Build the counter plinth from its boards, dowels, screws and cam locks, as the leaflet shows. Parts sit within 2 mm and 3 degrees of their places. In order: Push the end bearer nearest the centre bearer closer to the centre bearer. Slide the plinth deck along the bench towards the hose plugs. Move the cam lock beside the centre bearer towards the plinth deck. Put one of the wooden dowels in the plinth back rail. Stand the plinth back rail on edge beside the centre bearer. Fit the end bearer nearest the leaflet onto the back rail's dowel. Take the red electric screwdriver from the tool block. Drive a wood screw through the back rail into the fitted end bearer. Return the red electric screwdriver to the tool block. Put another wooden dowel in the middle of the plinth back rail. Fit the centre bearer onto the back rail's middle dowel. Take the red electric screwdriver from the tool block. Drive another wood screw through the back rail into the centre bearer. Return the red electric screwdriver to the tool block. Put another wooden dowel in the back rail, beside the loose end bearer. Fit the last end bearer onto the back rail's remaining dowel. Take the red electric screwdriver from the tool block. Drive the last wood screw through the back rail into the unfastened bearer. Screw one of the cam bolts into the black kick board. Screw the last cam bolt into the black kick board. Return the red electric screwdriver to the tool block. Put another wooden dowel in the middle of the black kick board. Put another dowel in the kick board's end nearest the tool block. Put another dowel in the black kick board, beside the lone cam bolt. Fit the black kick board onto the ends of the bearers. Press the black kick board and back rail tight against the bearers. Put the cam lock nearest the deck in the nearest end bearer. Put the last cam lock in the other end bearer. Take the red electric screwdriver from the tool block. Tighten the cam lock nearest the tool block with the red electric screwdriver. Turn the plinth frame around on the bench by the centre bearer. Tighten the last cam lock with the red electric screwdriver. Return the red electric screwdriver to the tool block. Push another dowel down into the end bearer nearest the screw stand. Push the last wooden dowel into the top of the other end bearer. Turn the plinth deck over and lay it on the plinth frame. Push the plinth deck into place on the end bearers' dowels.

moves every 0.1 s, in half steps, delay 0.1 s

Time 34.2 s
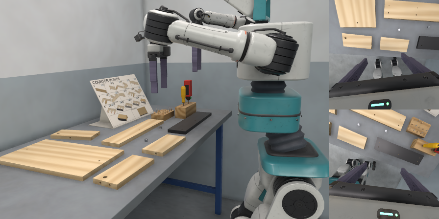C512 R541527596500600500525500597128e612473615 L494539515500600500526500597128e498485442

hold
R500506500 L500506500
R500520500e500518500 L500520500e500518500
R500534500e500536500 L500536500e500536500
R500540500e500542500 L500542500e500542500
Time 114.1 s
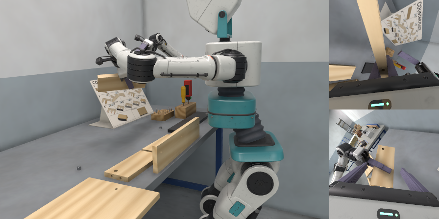C512 R459522576454553428477571567126e540527663 L459541571511566574476430567017e483513455

R517502489506502494460 L500512497494504500500
R547506468514504486460 L501536493483512500500
R568508452521504479460 L504554490473516498500
R574514452523506477500 L506560489469518500500
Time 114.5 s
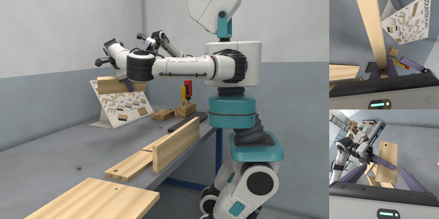C512 R465523572457561433483567572126e539524663 L459546570516572567480436574017e482513458

R571522455521506476460 L504558487470520501500
R565534458521504476460 L504556487470518501500
R560548463524504476460 L501556487469518500500
R554562469524504476460 L501556487469518500500
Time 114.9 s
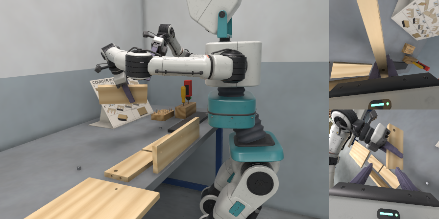C512 R480529562466578447498555583086e531516658 L460560567525585546491455589017e479512469

R550572473521504476460 L501556487470518501500
R547578473521504476471 L501556487472518500500
R545578475523506477500 L503554486470520498500
R545578475523506477500 L503554486469520500500
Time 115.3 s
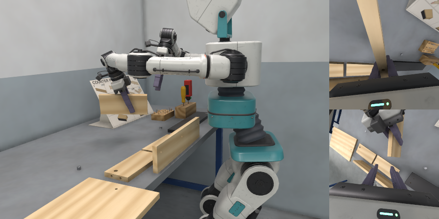C512 R491546556480591464510539592046e522513650 L461572565531592522504476597017e479512484

R547578476523504477500e462502450 L501554487470518501500
R547578476523504477500e463502446 L500554486470518501500
R535558482518504482500e470504453 L500538489477514500500
R517526492 L499516496490506501500
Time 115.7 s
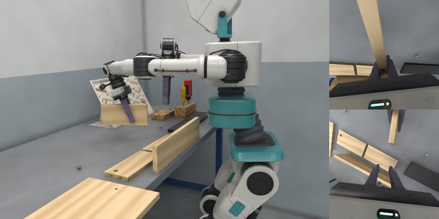C512 R501563551495598481518520596036e514514638 L461584562534594496518498598017e482516502

hold
hold
hold
hold
hold
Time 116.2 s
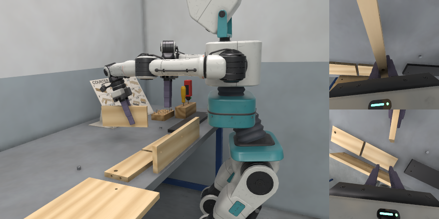C512 R502564551497598483519518597036e512514635 L461585561533594493519500598017e483516505

L501496501
hold
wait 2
B500500495
B500500482
